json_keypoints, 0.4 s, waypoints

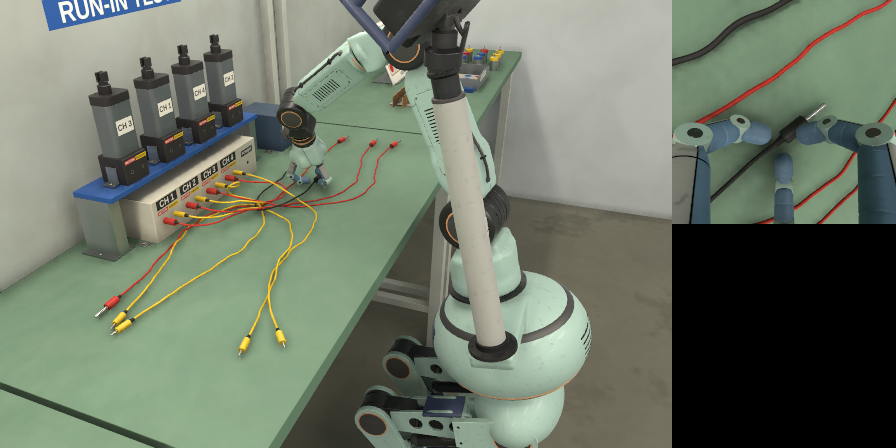R 433 -168 9, 3 -43 -90, -84 -50 21, 28, tips 0 -22 133, 19 11 133, -19 11 133. Base. Camera -189 1077 631, 36 -80 -48, -92 -40 -3
{"arm": {"points": [429.1, -116.7, 117.1, 453.1, -156.4, 3.9, 413.0, -180.0, 13.7], "thumb": [0.0, -22.0, 132.6], "index": [18.6, 10.8, 132.5], "middle": [-18.8, 10.9, 132.7]}, "base": [0.0, 0.0, 0.000]}

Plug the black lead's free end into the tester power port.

{"arm": {"points": [428.6, -116.9, 103.9, 448.6, -158.9, -8.4, 416.3, -177.8, -0.6], "thumb": [0.0, -16.0, 132.6], "index": [15.5, 9.5, 132.6], "middle": [-14.8, 7.9, 132.7]}, "base": [-0.1, 0.0, 0.000]}
